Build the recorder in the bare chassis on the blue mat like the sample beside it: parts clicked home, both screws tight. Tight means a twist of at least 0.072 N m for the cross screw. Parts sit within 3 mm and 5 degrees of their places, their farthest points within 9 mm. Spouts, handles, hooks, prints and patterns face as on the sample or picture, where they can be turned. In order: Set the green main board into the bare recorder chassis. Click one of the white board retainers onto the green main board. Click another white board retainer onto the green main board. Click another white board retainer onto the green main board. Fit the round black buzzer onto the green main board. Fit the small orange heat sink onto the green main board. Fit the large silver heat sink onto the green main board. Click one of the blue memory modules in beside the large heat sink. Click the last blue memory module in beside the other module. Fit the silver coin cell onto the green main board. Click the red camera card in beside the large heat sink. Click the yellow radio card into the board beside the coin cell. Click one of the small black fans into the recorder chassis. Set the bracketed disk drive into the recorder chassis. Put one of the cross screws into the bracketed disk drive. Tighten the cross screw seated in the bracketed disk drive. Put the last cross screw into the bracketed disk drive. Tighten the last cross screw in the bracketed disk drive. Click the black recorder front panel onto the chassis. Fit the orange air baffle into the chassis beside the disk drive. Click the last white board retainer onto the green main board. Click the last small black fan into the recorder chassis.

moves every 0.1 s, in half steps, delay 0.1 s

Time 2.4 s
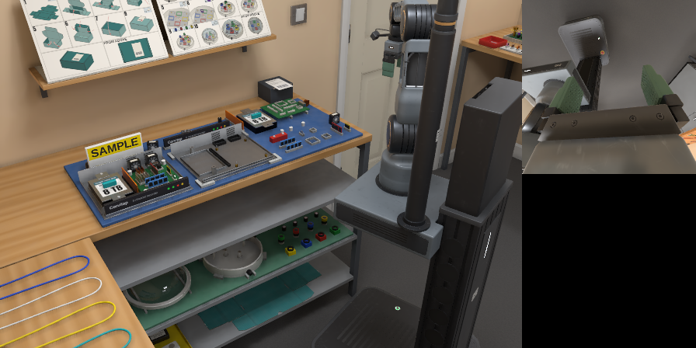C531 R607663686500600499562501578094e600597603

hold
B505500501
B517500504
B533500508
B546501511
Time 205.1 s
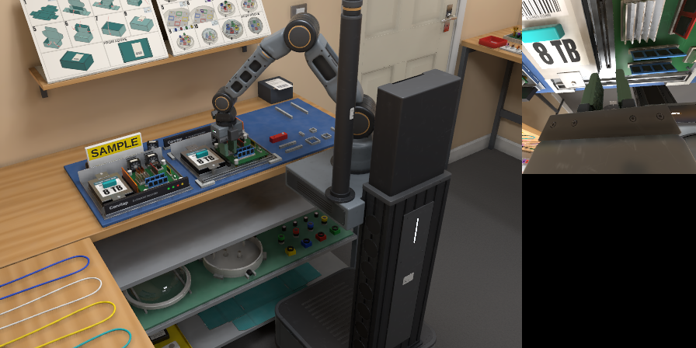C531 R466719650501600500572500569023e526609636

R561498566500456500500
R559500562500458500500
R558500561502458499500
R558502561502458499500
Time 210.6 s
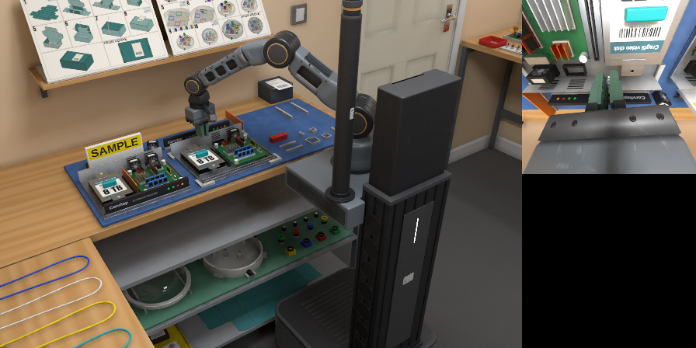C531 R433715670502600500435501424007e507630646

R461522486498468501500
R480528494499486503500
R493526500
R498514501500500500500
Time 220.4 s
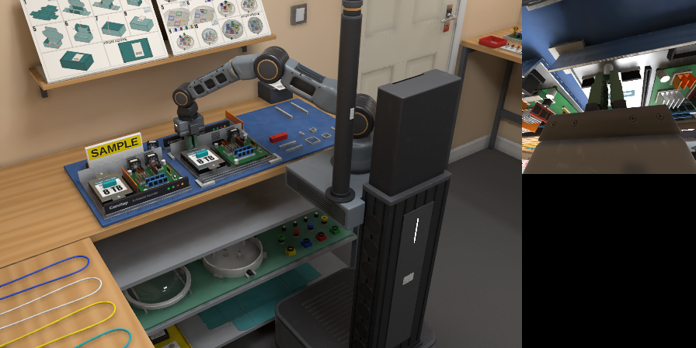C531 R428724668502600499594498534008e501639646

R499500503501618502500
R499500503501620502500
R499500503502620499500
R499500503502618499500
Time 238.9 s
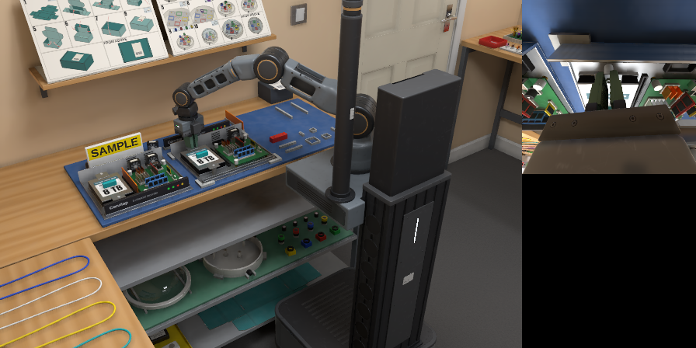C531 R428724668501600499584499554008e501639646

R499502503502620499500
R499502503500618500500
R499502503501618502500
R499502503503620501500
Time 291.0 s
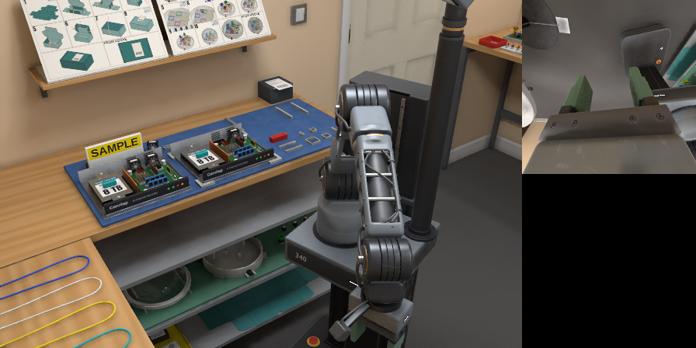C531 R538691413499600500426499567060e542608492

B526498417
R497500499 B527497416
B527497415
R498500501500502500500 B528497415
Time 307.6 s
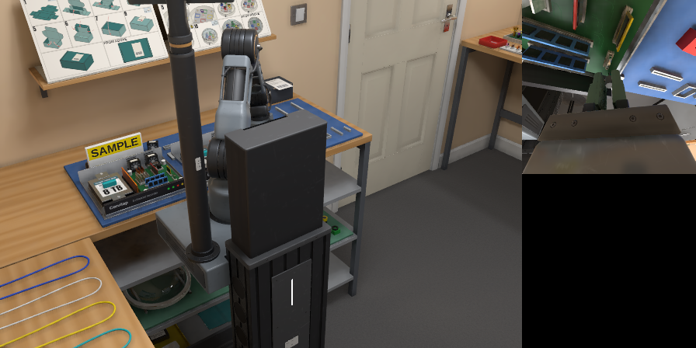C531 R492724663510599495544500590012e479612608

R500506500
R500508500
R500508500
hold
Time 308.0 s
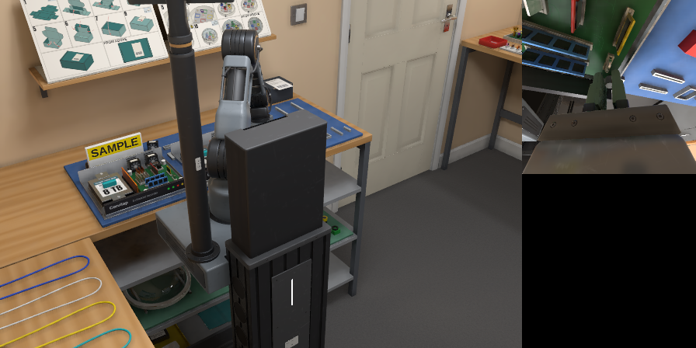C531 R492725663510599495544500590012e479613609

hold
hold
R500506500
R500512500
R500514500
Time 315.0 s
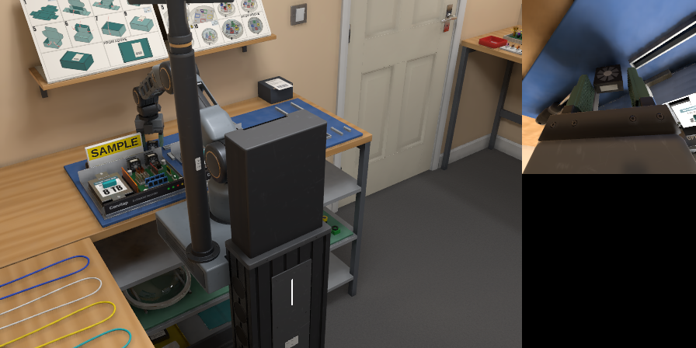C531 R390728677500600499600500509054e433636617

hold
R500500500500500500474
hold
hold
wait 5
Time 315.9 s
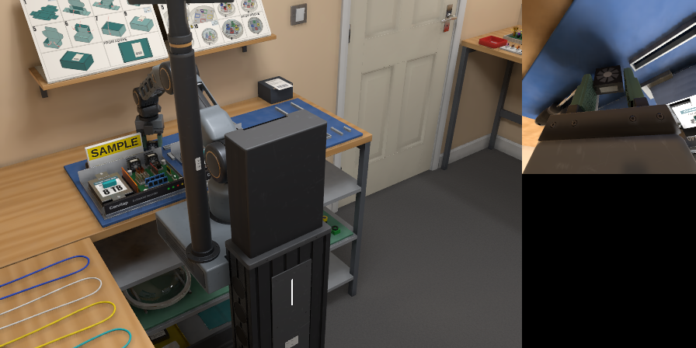C531 R390728677500600500600500509039e433636617

hold
hold
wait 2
R503480501
R514460503500498500500
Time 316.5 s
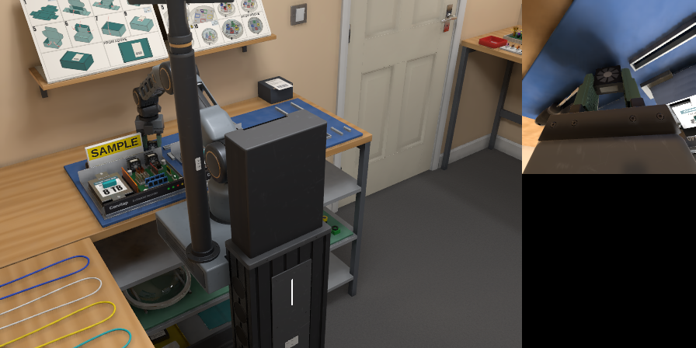C531 R390726677500600500600500509039e433635617

R545454508500490500500
R576458512500482500500
R594462515499476498500
R601468516499474498500
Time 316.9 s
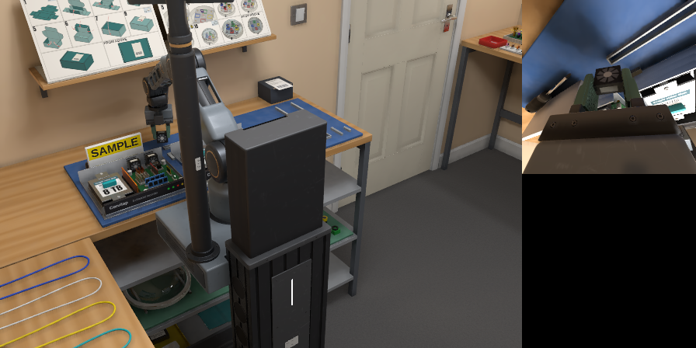C531 R404717679500600500598500521039e442626615

R605476515500474500500
R608482516500474500500
R609488518499474498500
R608496519499474498500
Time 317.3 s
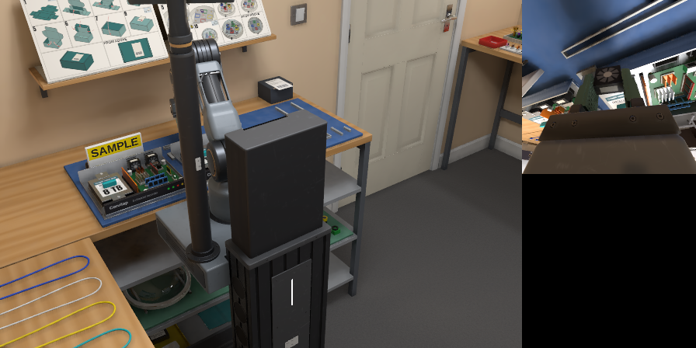C531 R428712683500600499592501540039e453620614

R602502517502474499500
R591510515502474499500
R567526510500482500500
R544540506
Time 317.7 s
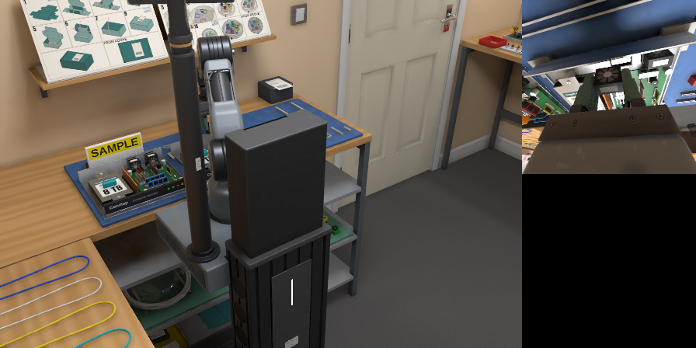C531 R447715687499600499583501555039e461620616

R521540504499498498500
R507532503
R501518502
hold
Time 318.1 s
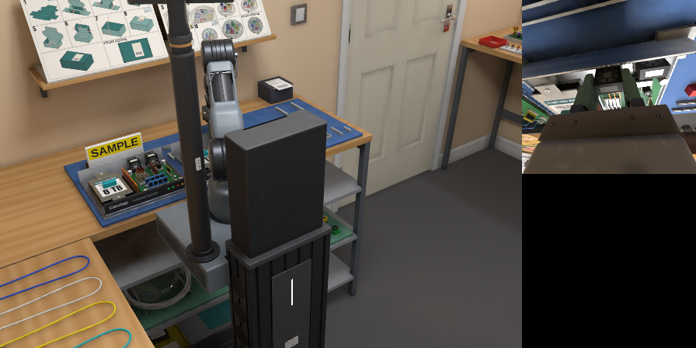C531 R450722687500600499583500556039e462623619

hold
hold
R500500500
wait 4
R500504500
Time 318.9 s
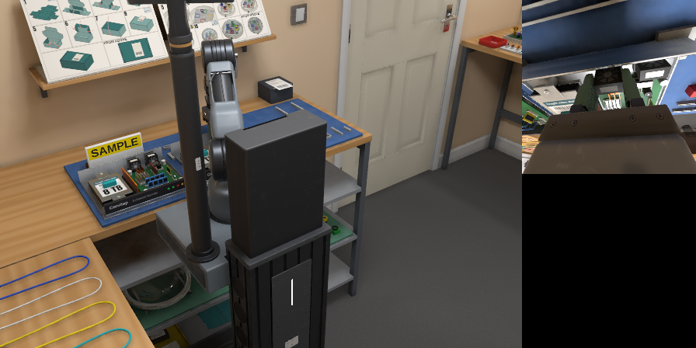C531 R450722687500600499583500556039e462623619

R500508500
R501510502
R500508500
R500506500
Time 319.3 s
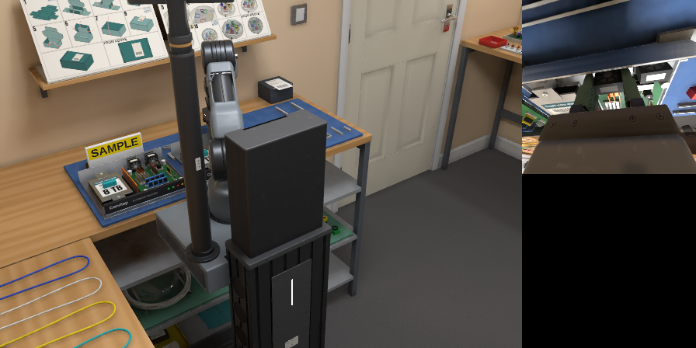C531 R450724687500600499583500556039e462624620

R500506500
R500504500
R500502500
hold
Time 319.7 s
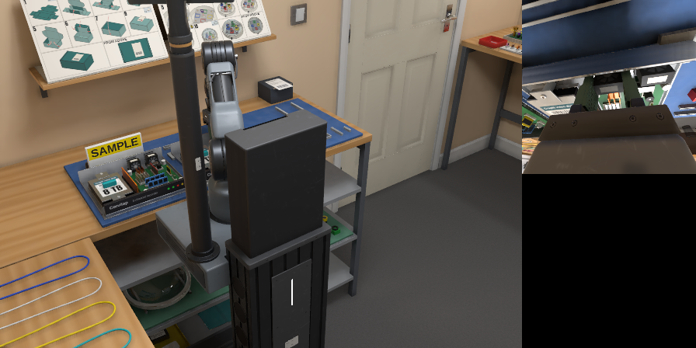C531 R450725687500600499583500556039e462624620

hold
R500506500
R500510500
R500512500
R500514500
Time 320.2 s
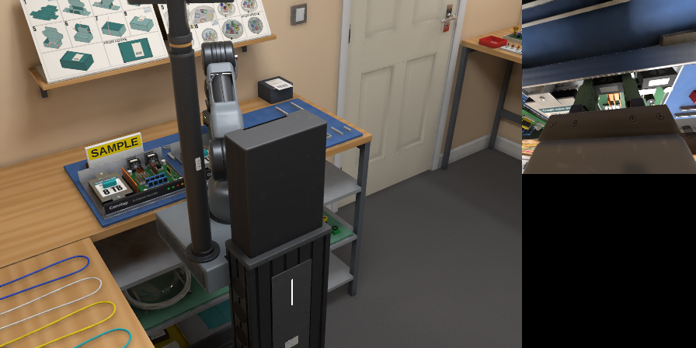C531 R450726687500600499583500556039e462625621

R500518500
R500524500
R500530500
R500534500
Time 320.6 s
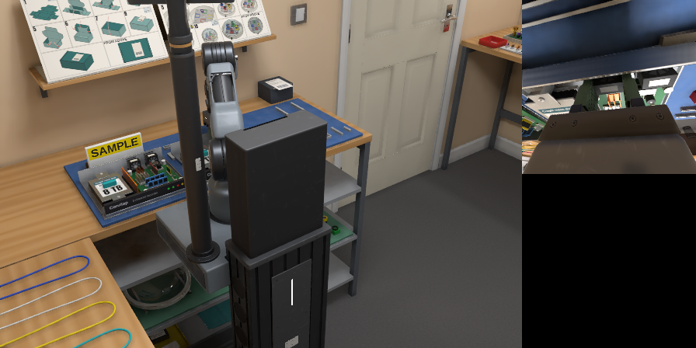C531 R450726687500600500583500556039e462625621

R498534501499500498500
hold
hold
R500520500
R500508500
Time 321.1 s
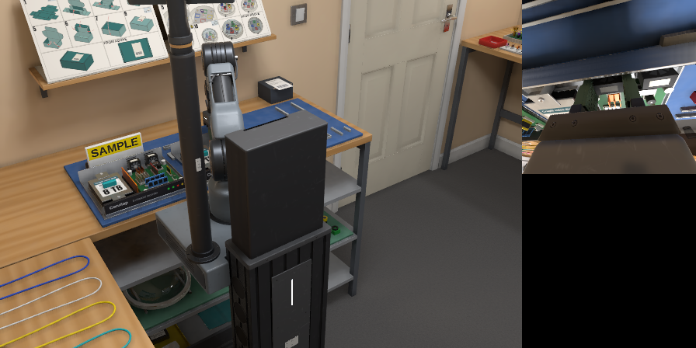C531 R450726687500600500583500556039e462625621

R500502500
R500498500
R500496500
hold
hold
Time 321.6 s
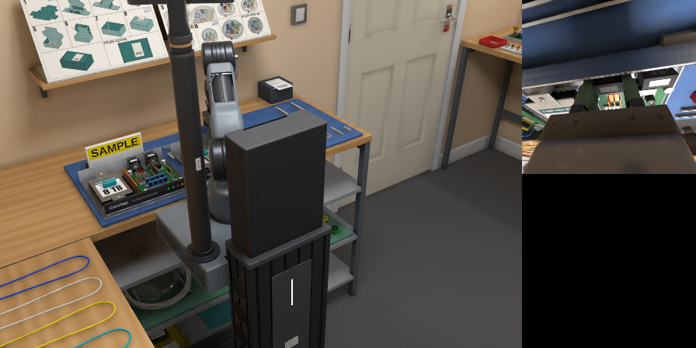C531 R450726687500600499583500556039e462625621

R500500500500500500500
hold
hold
hold
R500500500500500500515
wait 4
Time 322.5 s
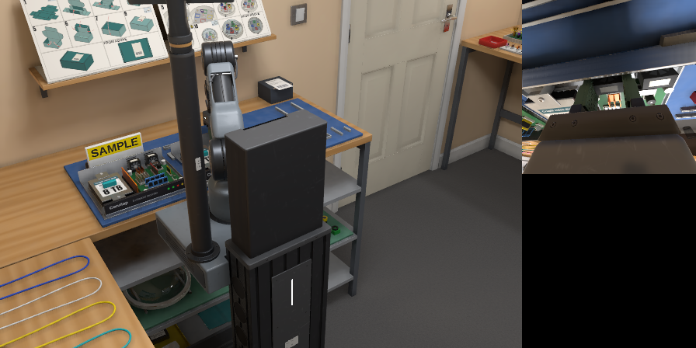C531 R450726687500600500583500556043e462624621

hold
hold
hold
R500478500499500498500
R500454500499500498540
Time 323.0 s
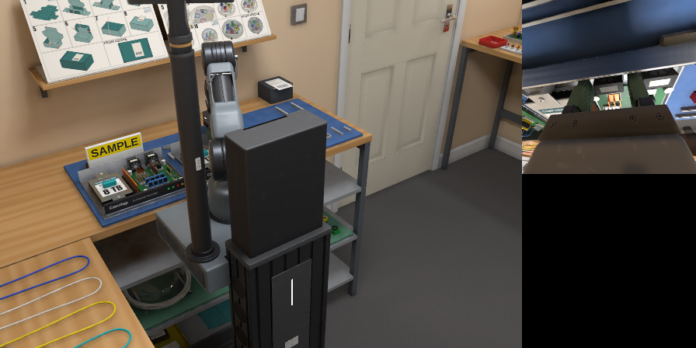C531 R450726687500600499583500556054e462624620

R500424500
R500404500
R500400500
R499410498
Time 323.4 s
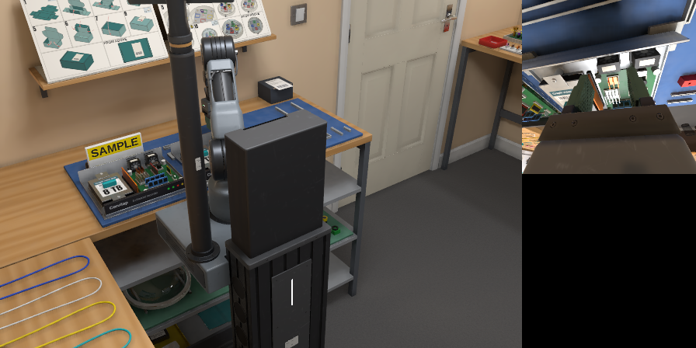C531 R450708687501600499583500556063e463616613

R500436500
R502462499
R500482500
hold
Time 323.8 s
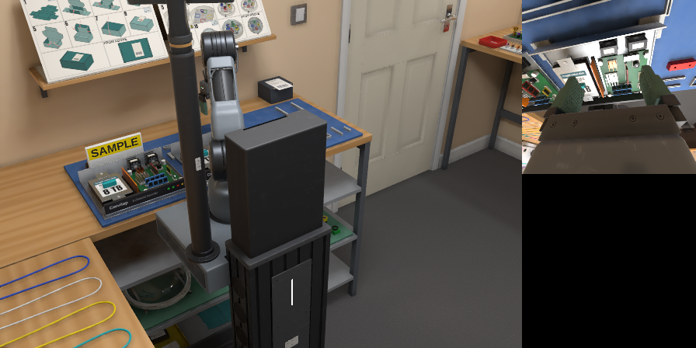C531 R450696687501600499583500556094e464614610

hold
hold
hold
hold
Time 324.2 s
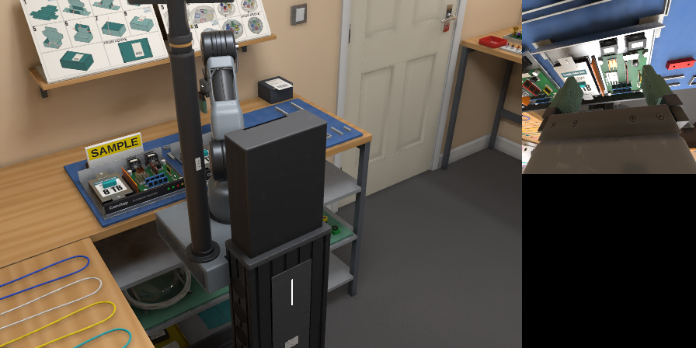C531 R450696687501600499583500556094e464614610

hold
hold
hold
hold
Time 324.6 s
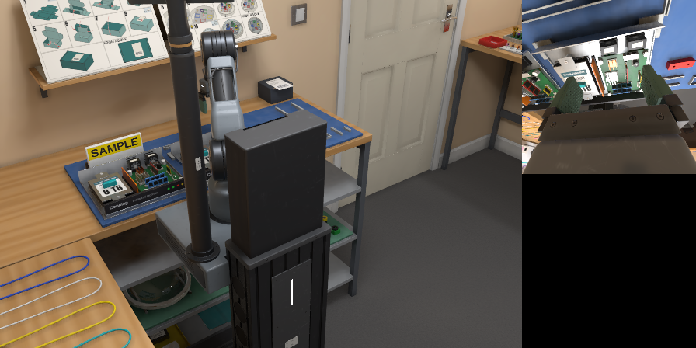C531 R450696687501600499583500556094e464614610

done
